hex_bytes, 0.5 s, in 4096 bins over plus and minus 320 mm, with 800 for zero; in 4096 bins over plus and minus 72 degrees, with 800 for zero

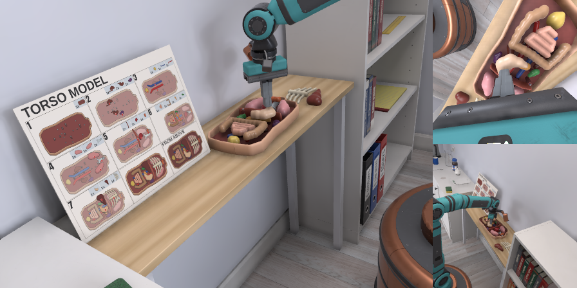R 86 458 1081, 0 100 0, -97 0 -22, 0. Camera 1292, -6 47 88, 99 13 0

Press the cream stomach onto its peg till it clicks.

8047FD87D800800800FF0
